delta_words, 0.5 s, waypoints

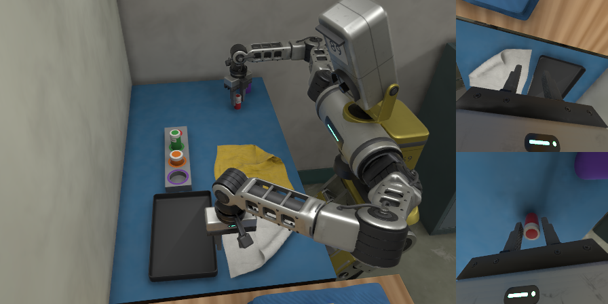R 42 906 1350, 0 100 0, 76 0 65, 38. L 7 785 559, -1 100 5, -99 0 -13, 42. Base. Camera 1724, 0 66 75, 100 0 0

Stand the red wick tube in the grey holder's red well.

R right 0 tipaway 0 close 18 B500500500
